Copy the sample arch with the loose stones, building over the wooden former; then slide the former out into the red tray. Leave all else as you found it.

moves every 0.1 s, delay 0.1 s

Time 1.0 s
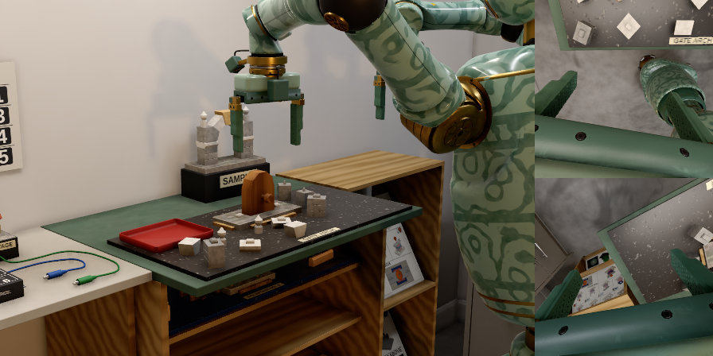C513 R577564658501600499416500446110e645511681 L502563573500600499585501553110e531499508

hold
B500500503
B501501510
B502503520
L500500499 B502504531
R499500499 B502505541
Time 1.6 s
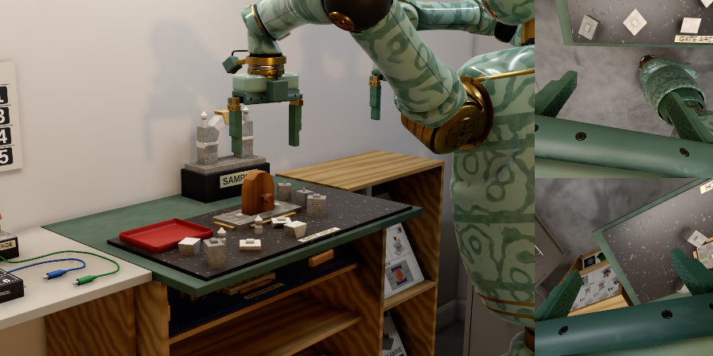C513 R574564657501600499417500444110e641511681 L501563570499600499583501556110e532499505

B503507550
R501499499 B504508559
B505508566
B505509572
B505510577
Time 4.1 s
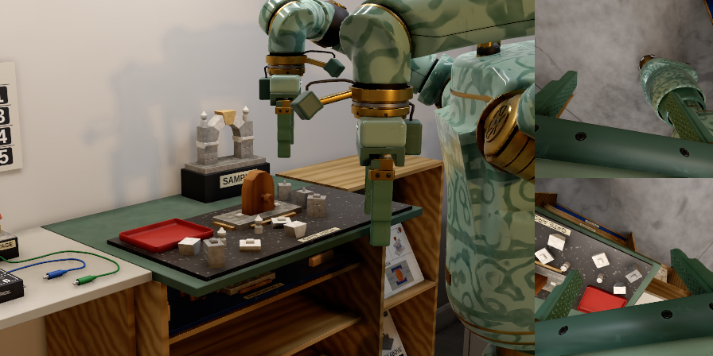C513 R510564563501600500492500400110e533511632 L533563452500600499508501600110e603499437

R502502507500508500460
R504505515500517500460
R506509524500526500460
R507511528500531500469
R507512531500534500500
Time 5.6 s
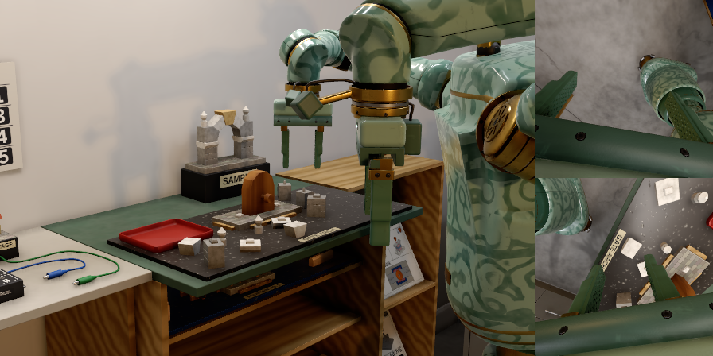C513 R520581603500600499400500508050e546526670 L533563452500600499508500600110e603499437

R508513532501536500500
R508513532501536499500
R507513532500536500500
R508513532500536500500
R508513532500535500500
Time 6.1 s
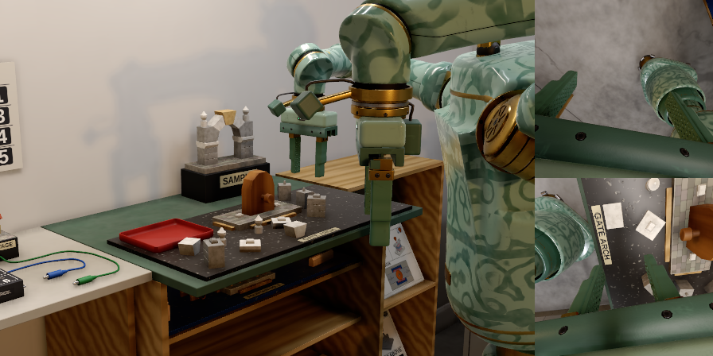C513 R523588620500600499426500567050e558534682 L533563452500600499508501600110e603499437

R508513532500535500500
R507513532500535500500
R507512530500533500500
R507511527500531499500
R506510524501527499500
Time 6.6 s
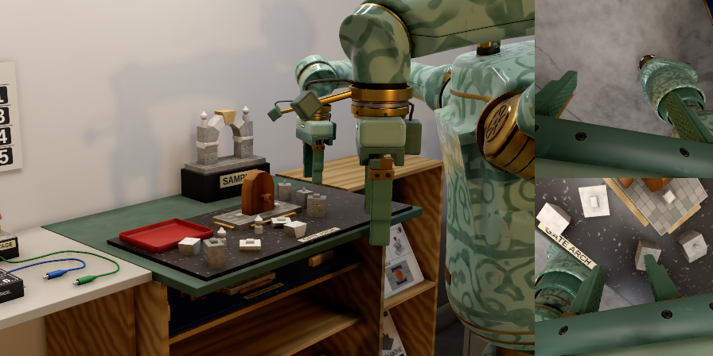C513 R527595636500600499480501598050e573541691 L533563452500600499508501600110e603499437

R505509521501524500500
R504507517500519500500
R504505513500515500500
R502503508500509500500
R501501503
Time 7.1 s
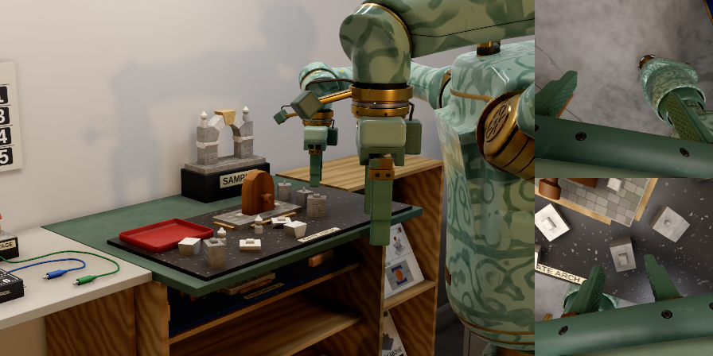C513 R530599646500600500516500599050e583544694 L533563452500600499508501600110e603499437

hold
hold
hold
R501511498501499500500
R502522497
R502525497500499500500
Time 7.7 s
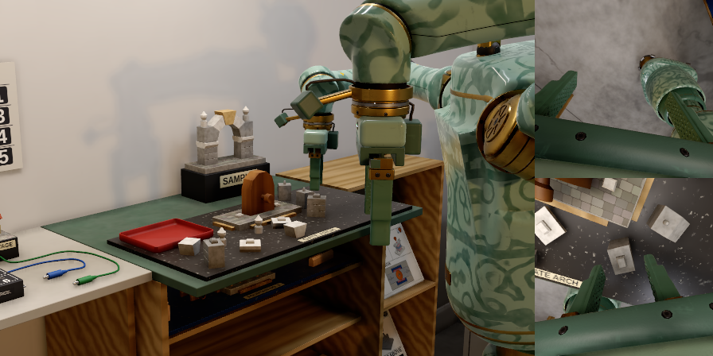C513 R530601646500600500517500599050e583545694 L533563452500600499508501600110e603499437

R502522498
R501517499500499501500
R501513499
R500507500
R500502500
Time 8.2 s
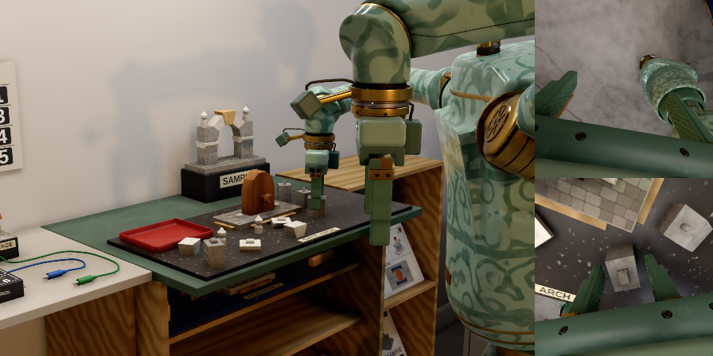C513 R530612645500600500516500599050e582548694 L533563452500600499508501600110e603499437

hold
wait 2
R501500500500500500472
hold
hold
R500499500
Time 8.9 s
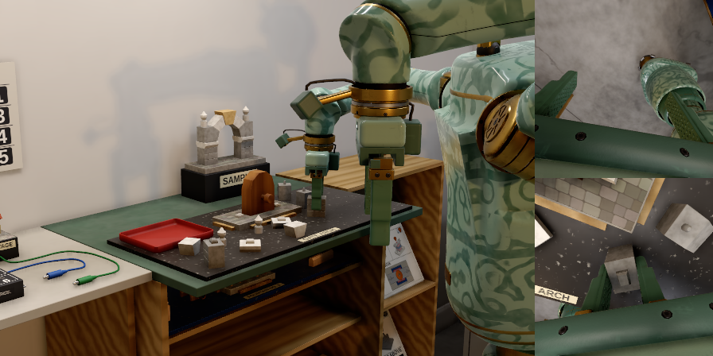C513 R530612645500600500516500599030e582548694 L533563452500600499508501600110e603499437

hold
R500499500500500500491
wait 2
R500489500
R500476501500499500500
R495463502500493500500
R490458504500485500500e495484498
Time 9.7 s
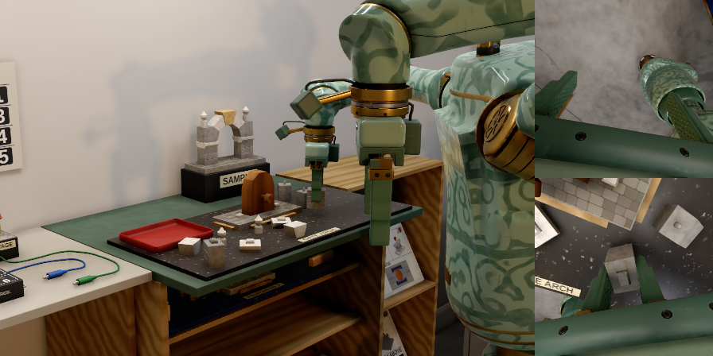C513 R530606645500600500514500599030e583547694 L533563452500600499508501600110e603499437

R482461507500477499500
R477469509501471500500
R475479509501468500500
R475486509501467500500
R476493509500468500500
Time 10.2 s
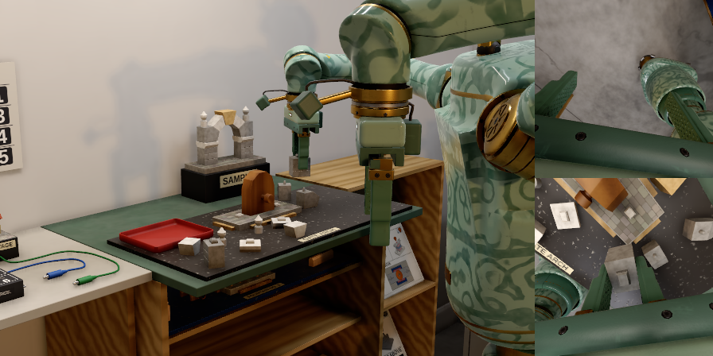C513 R519590649500600500467500595030e578540693 L533563452500600499508501600110e603499436

R477499509500470500500
R481511508500475500500
R485522506501480501500
R491528503500488501500
R496528501
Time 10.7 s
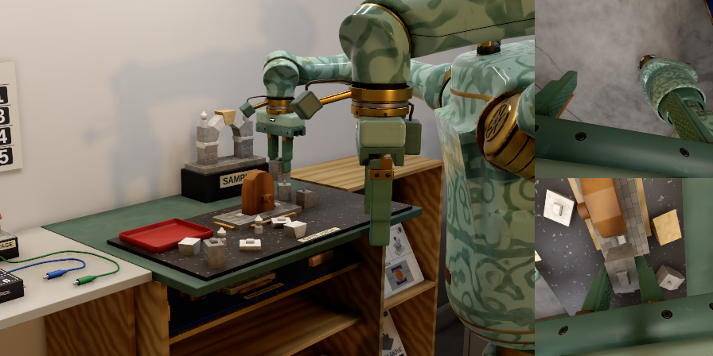C513 R509595653500600500429500570030e571539690 L533563452500600499508501600110e603499436

R500524501
R501518500
R501509500
hold
R500499500
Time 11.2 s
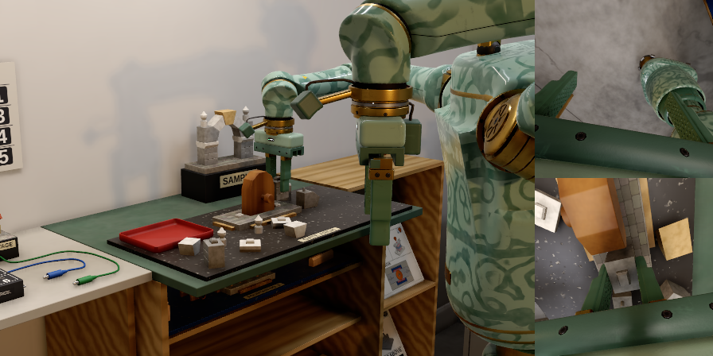C513 R509605653500600500428500569030e571543690 L533563452500600499508501600110e603499436

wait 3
R500500499
R500502498
R500503497
R500503497
R500503497500499499500
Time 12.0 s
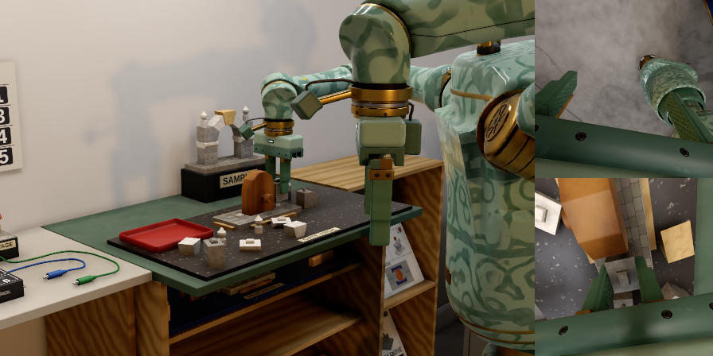C513 R508606652500600500428500569030e570544690 L533563452500600499508501600110e603499436

R500503497
R500504497
R500504498
R500504499
R500505500
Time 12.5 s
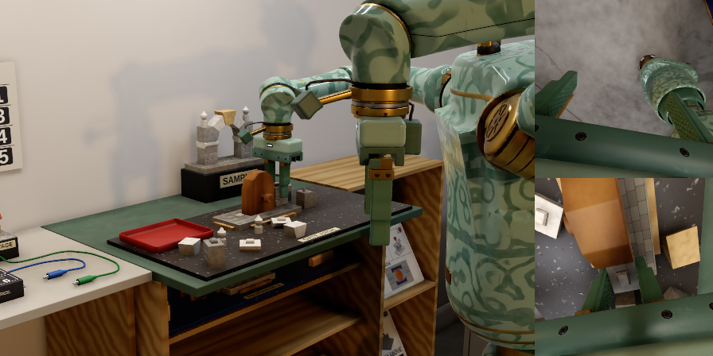C513 R508607651501600500427501569030e569544689 L533563452500600499508501600110e603499436

R500499500
hold
hold
hold
hold
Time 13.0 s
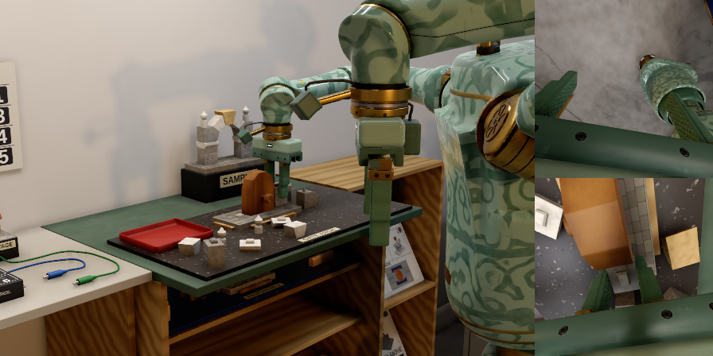C513 R508607651501600500427501569030e569544689 L533563452500600499508501600110e603499436

hold
R500496501
R501493502500501501500
R502492505
R502494506
R501496504
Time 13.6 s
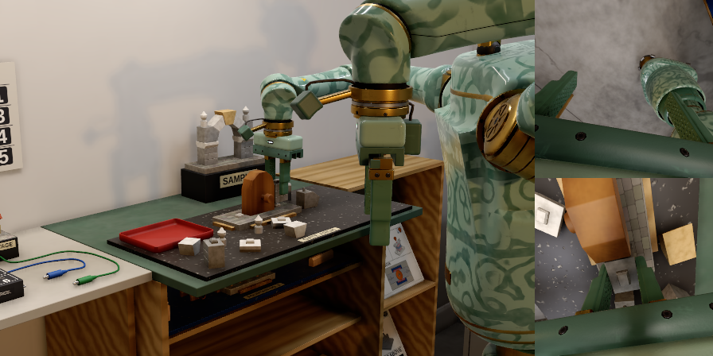C513 R508605652500600500428500569030e570544690 L533563452500600499508501600110e603499436

hold
hold
hold
R500500499
R500502498
R500503497
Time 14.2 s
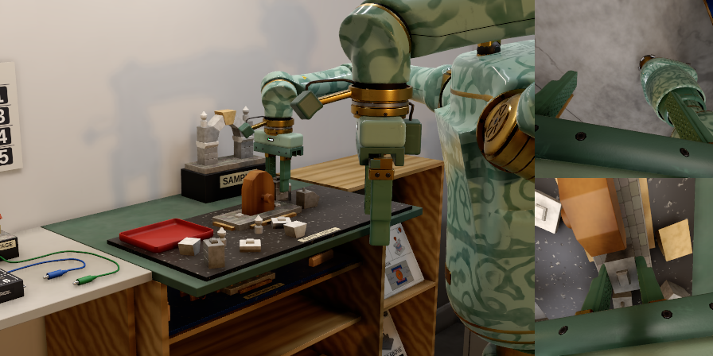C513 R508605653500600500428500569030e570544690 L533563452500600499508501600110e603499436

R500503496
R500503497
R500504497
R500504498
R500504499
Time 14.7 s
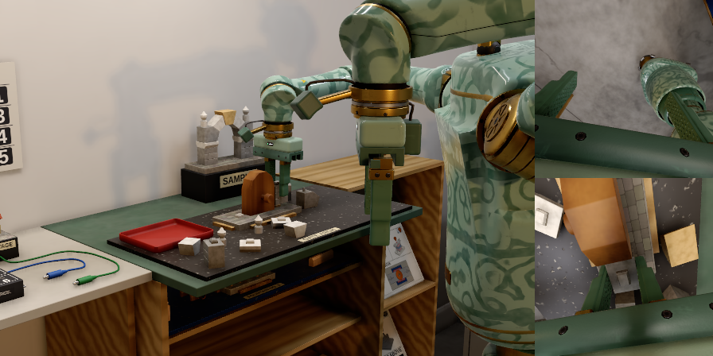C513 R508607651500600500428500569030e569544690 L533563452500600499508501600110e603499436

R500504500
R501504500
R501505500501500499500
R501504501
R501503501
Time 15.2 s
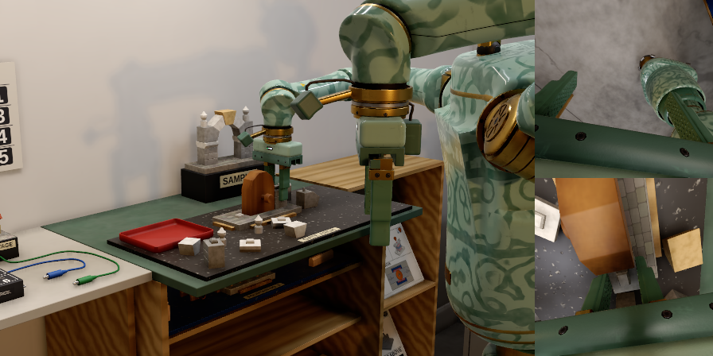C513 R508609651500600500428500569030e569545689 L533563452500600499508501600110e603499436

R501499501500500500500
hold
hold
hold
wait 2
R501500500500500500521
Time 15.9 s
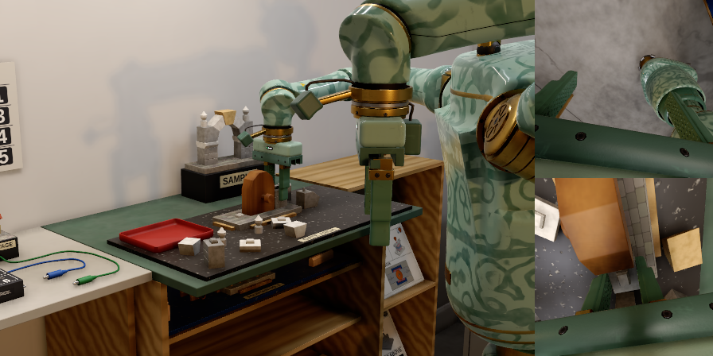C513 R508609651500600500428500569030e569545689 L533563452500600499508501600110e603499436

hold
hold
hold
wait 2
R501485500
R501470499
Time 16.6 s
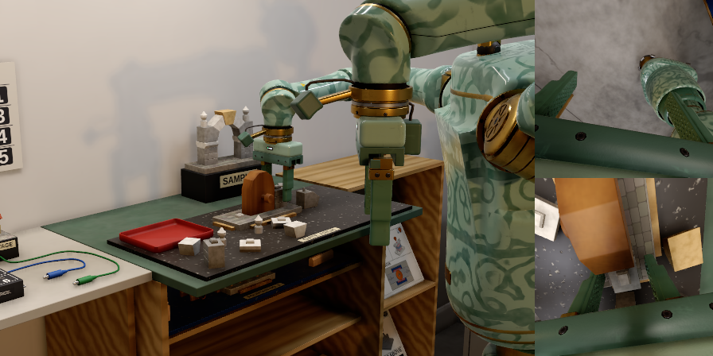C513 R508609651500600500428500569051e569545689 L533563452500600499508501600110e603499436

R500455496500499500500
R497449489500497499500
R490458472500490499500
R484475454501483500500
R481492443501479500500
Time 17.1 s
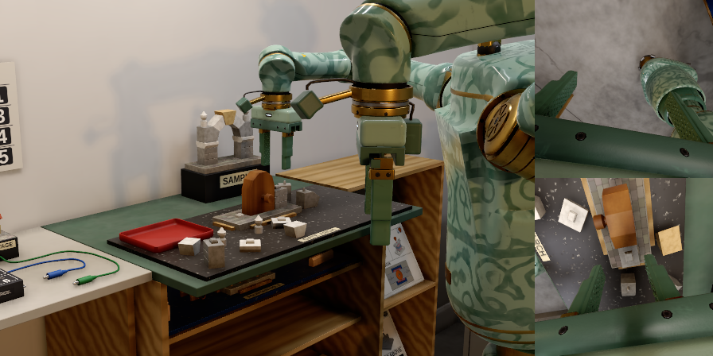C513 R507590648500600500426501567051e565537687 L533563452500600499508501600110e603499436

R480502440500478500500
R480507440499478500500
R479508440499478500500
R479508439500478500500
R479508439500478500500
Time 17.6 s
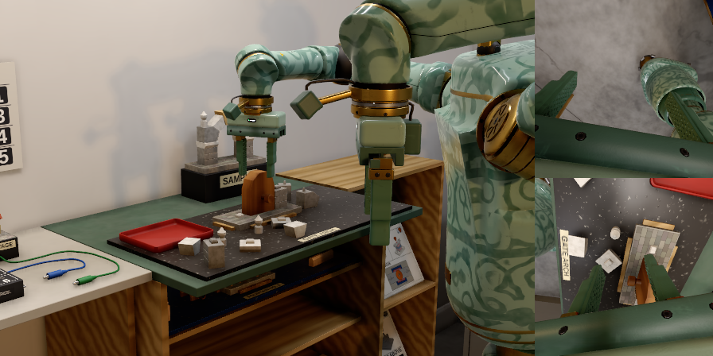C513 R496589616501600500405501531051e543535669 L533563452500600499508501600110e603499437

R479508439499478501500
R480508440499478501500
R481508444499479501500
R482508448500480500500
R484509455499483501500
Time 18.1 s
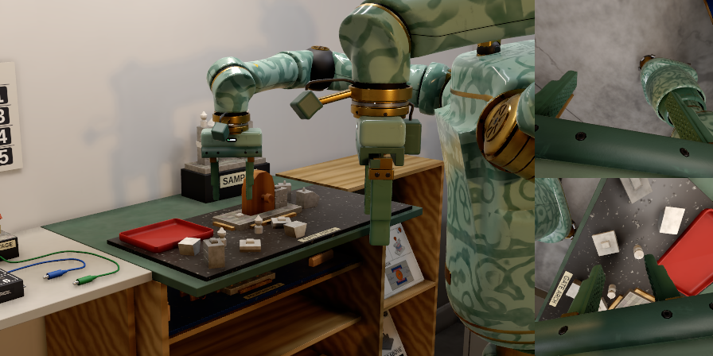C513 R485593585501600501400501492051e528535642 L533563452500600499508501600110e603499437

R487511462499486501500
R491515472499490501500
R493516482500493501500
R496512492
hold
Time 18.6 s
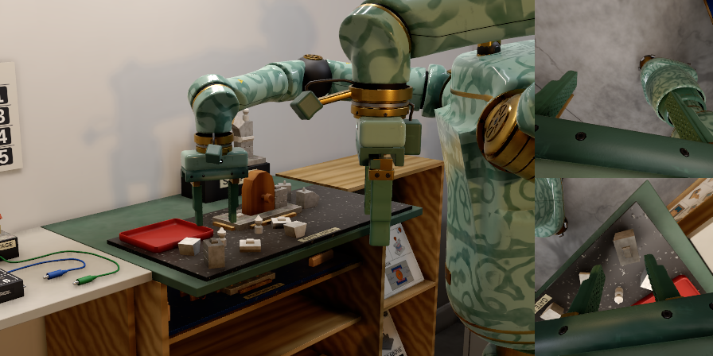C513 R479599567501600501405501469051e524539623 L533563452500600499508501600110e603499437

R500500500
hold
R500502500
R500511500
R500521501
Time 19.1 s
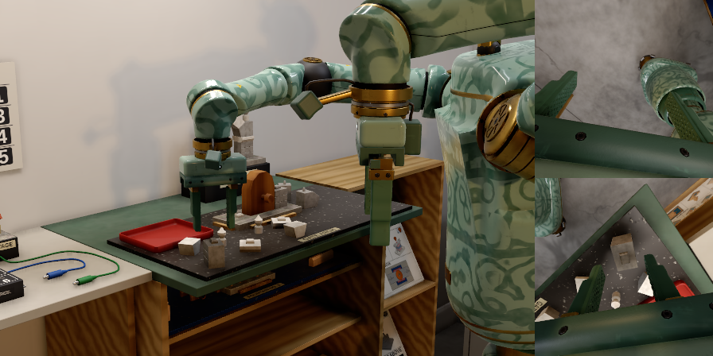C513 R478601566501600501405501469051e524539622 L533563452500600499508501600110e603499436

R500525501
R499522500
R500517500
R500512500
R501506501
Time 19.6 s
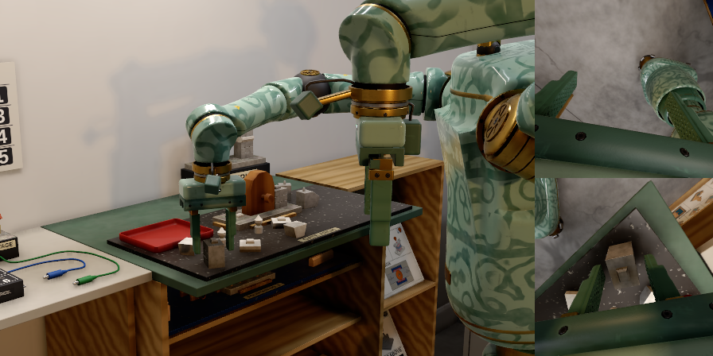C513 R478611566501600501405501469051e523546621 L533563452500600499508501600110e603499436

hold
hold
R500499500
R500499500500500500472
hold
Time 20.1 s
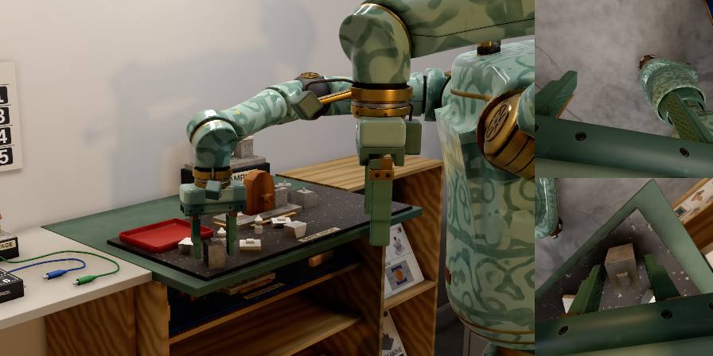C513 R478613566500600501405501469051e523547621 L533563452500600499508501600110e603499436

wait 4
R500500500500500500490
R500498500
R501489502500501500500
R502478507500504500500
R503470521500510500500
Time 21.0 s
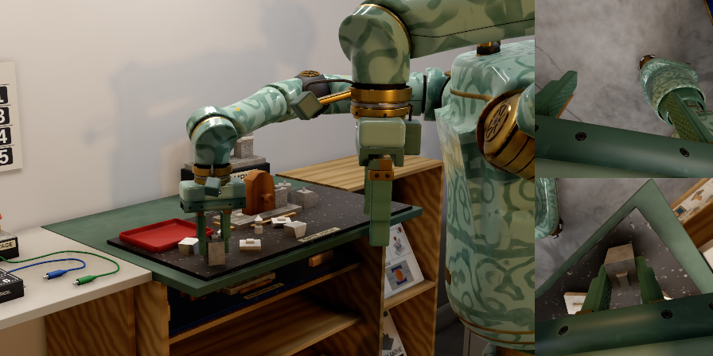C513 R478610567500600501405501470030e523546621 L533563452500600499508501600110e603499436

R505469535500517499500
R507477549500524499500
R508487558500529500500
R509493562500531500500e517501555
R509494563500531500500e520503551
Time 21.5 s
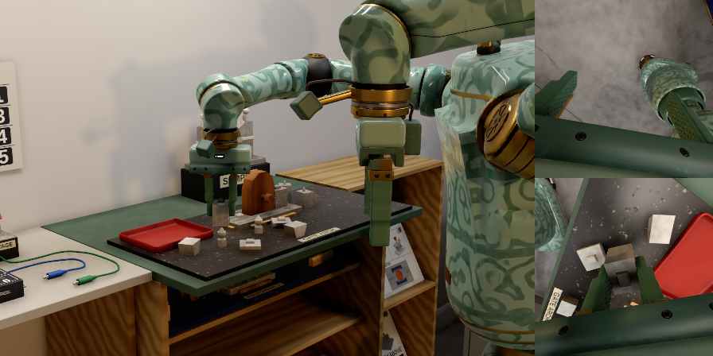C513 R481599589500600500400500508030e527539641 L533563452500600500508500600110e603499436

R509495561501531499500
R509495558501529500500
R508498553500526500500
R507502547500523500500
R505510537500519499500
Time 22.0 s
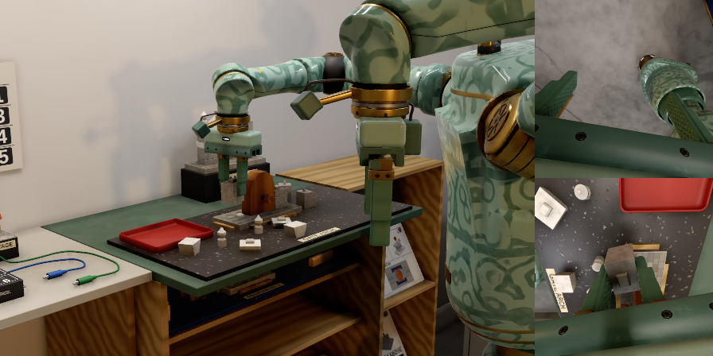C513 R485597616500600500415500552030e539540664 L533563452500600500508500600110e603499436

R504516527501513500500
R503519515501507500500
R502517507500504500500
R501510502
hold
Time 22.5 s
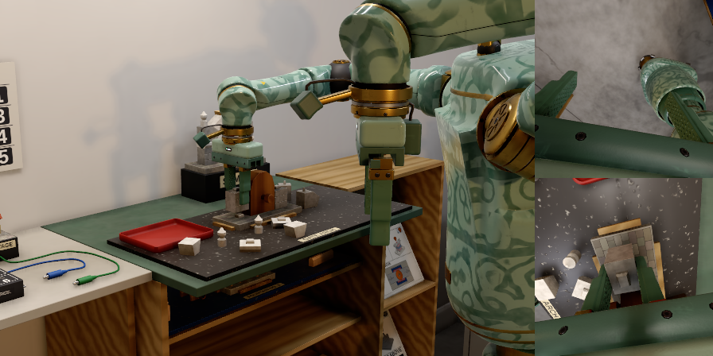C513 R487605628501600500428500569030e544544671 L533563452500600499508501600110e603499436

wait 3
R501500501
R502501503
R503502504
R503502504
R502503503
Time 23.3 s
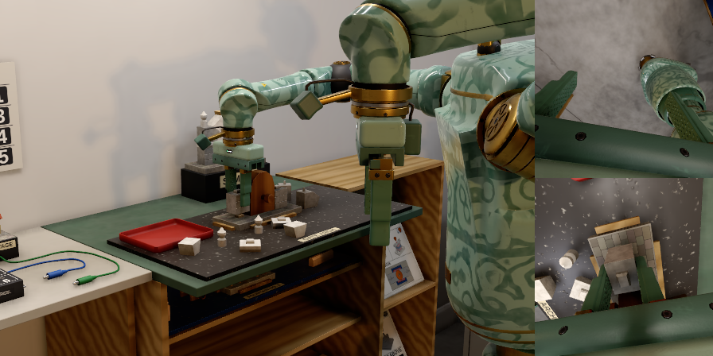C513 R487607629501600500428500570030e545545672 L533563452500600499508501600110e603499436

R502504502500499500500
R501504501
R501504501
R500504500
R501504500
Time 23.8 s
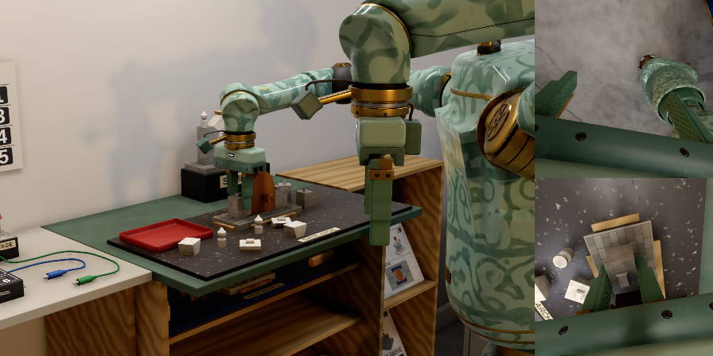C513 R488609630501600500428501569030e545546673 L533563452500600499508501600110e603499436

R501502500
hold
hold
R501502500500500500524
hold
hold
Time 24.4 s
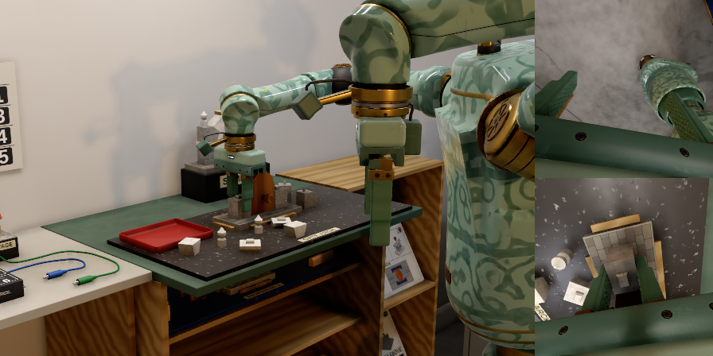C513 R488610630501600500428500569034e545546673 L533563452500600499508501600110e603499436

R500499500
hold
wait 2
R501488500
R501475500
R502461500500501500500
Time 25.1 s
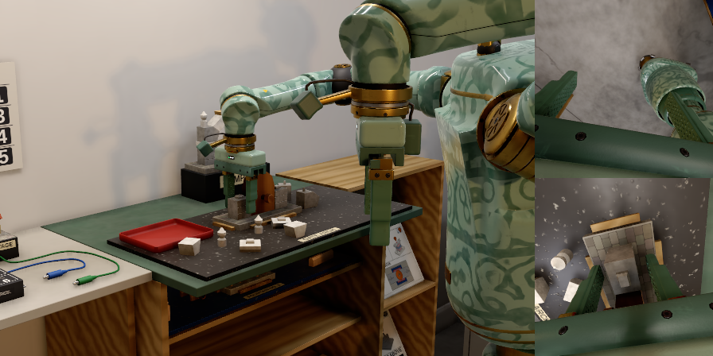C513 R488609630501600500428500569054e546546673 L533563452500600499508501600110e603499436

R505454499500504500500
R515454496500512500500
R525462493500521500500
R531476492500527500500
R533490491500529500500
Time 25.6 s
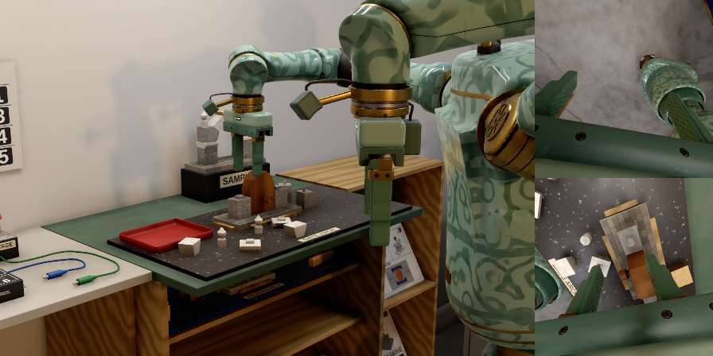C513 R494588629500600500440500580054e549536675 L533563452500600499508501600110e602499436

R532503492500528499500
R529513493500526499500
R522522495500520499500
R515527496500513500500
R508527498500506500500
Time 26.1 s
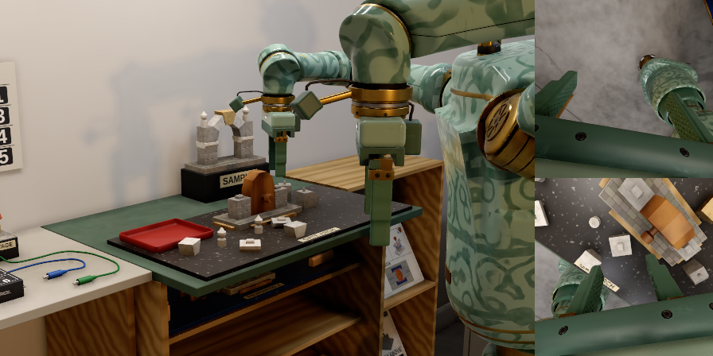C513 R508588625500600501479499598054e554540680 L533563452500600499508501600110e602499436

R504522499
R502513500
R501504500499500500500
hold
hold
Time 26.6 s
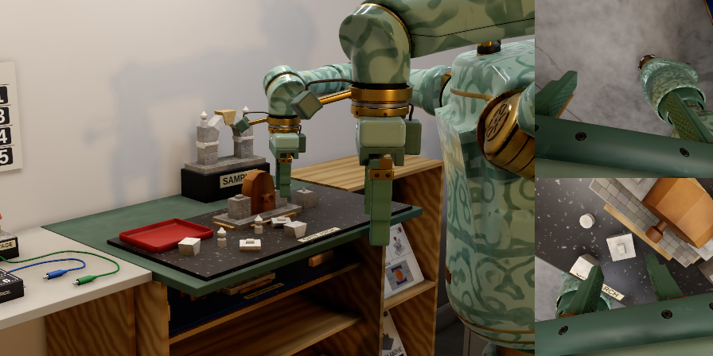C513 R511599624500600501488499599054e555545681 L533563452500600499508501600110e603499436

R499508500500500504506
R499515499500500509500
R500519499499500511500
R500518499498501511500
R499517499498500510500
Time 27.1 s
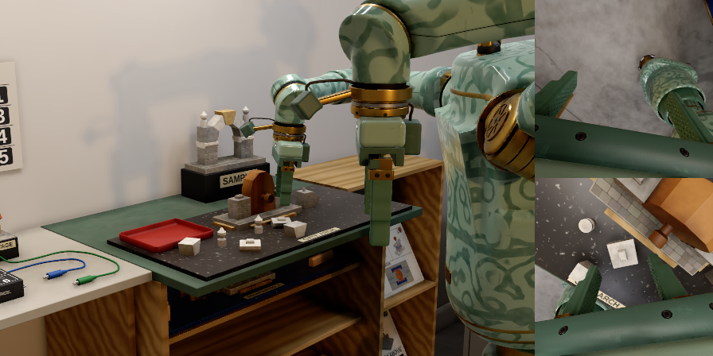C513 R510604624490600500488499599060e558548683 L533563452500600499508501600110e603499436

R499516499499500509500
R500514499499500507500
R500512500499500505500
R500509500500500504500
R500507500
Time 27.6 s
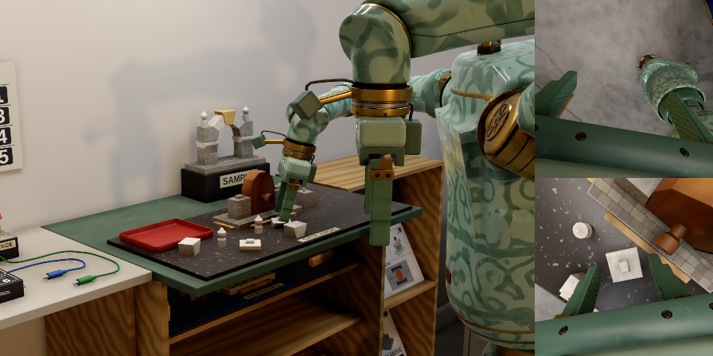C513 R510612624476597497488500599060e562554685 L533563452500600499508501600110e603499436

R500504500
hold
hold
R501499500
R501499500500500500472
hold
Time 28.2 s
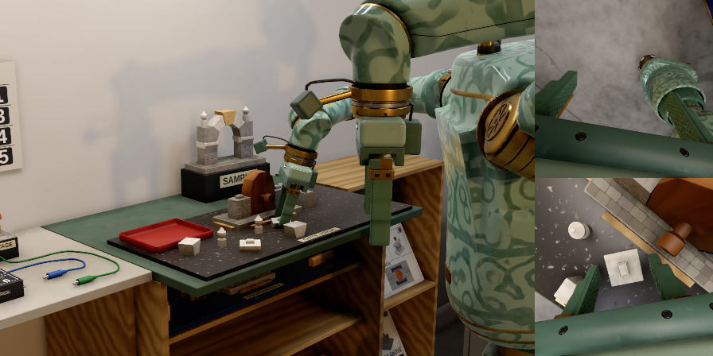C513 R510614624475597498488499599060e563555686 L533563452500600499508501600110e603499436

hold
hold
hold
R500499500500500500492
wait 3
R501489500
R501476500
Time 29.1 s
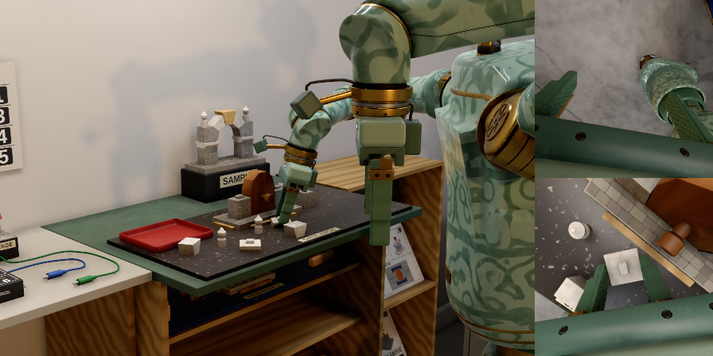C513 R510614624475597498488499599039e562555686 L533563452500600499508501600110e603499436

R501462500
R501454500
R500447504500497499500
R500446511500492499500
R499457525500482500500
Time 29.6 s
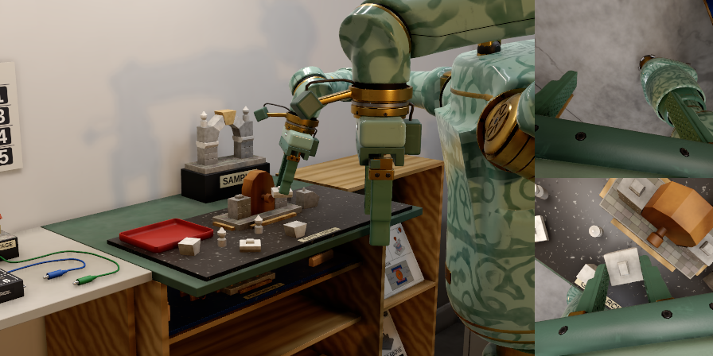C513 R510595624475597497487499599039e563546686 L533563452500600499508501600110e603499436

R498471538500474500500
R498487544500470500500
R498498542500471500500
R499510537500474500500
R499518531500479500500
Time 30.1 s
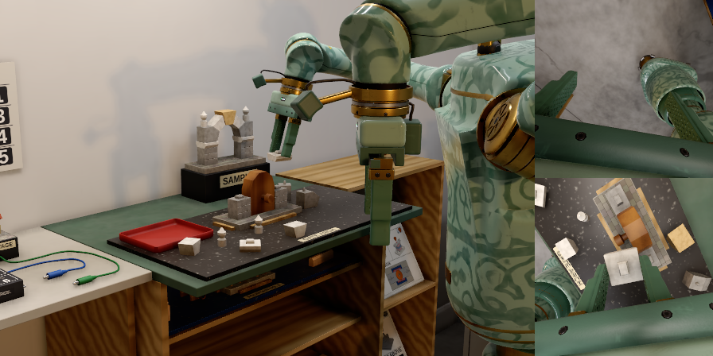C513 R509582642479597486446500584039e577542693 L533563452500600499508501600110e603499436

R500524521501485500500
R500526512501491500500
R500523505
R501517502
R501509501
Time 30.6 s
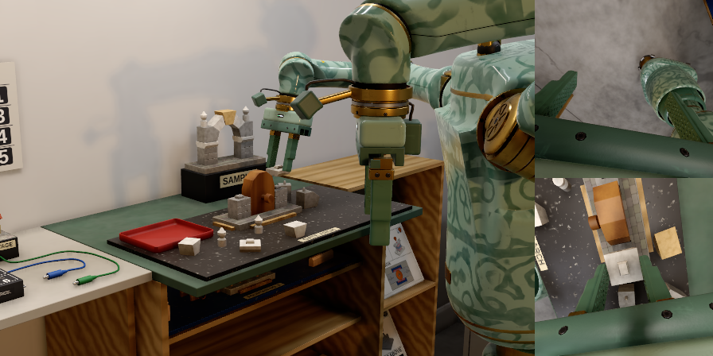C513 R509594652483597481428500569039e583546694 L533563452500600499508501600110e603499436

hold
hold
hold
R500501499
R499502498
R499503497
